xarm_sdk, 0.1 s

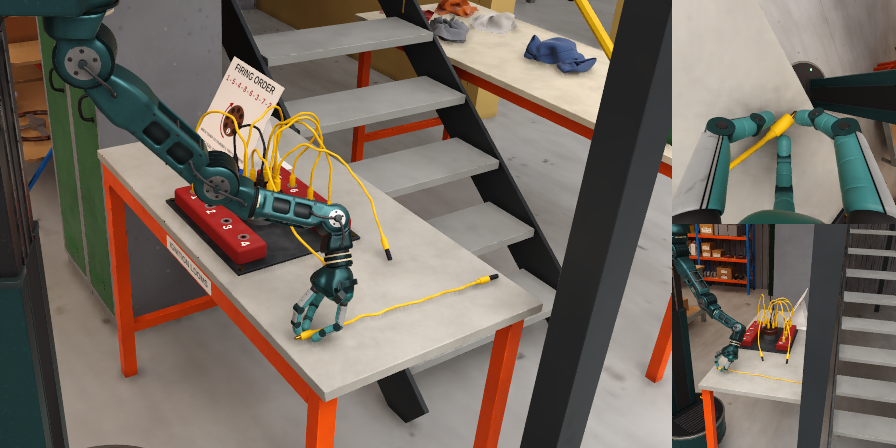R 495 -84 881, -46 -21 -86, -75 61 25, 29, tips 0 -22 152, 21 12 152, -20 12 152. Base. Camera 270 -1473 1952, 17 85 -50, 99 -16 6
arm.set_servo_cartesian([494.7, -84.1, 880.9, 163.6, -26.2, -121.9])
arm.set_gripper_position(169)
arm.move_thumb(0.0, -22.1, 151.9)
arm.move_index(20.6, 11.9, 152.5)
arm.move_middle(-20.0, 11.5, 152.4)
base.move(0.0, 0.0, 0.0)

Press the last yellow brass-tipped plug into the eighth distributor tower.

arm.set_servo_cartesian([493.7, -83.5, 877.9, 163.5, -26.0, -121.9])
arm.set_gripper_position(176)
arm.move_thumb(0.0, -23.2, 152.4)
arm.move_index(21.0, 11.5, 152.4)
arm.move_middle(-20.4, 11.9, 152.8)
base.move(-0.2, 0.0, 0.0)
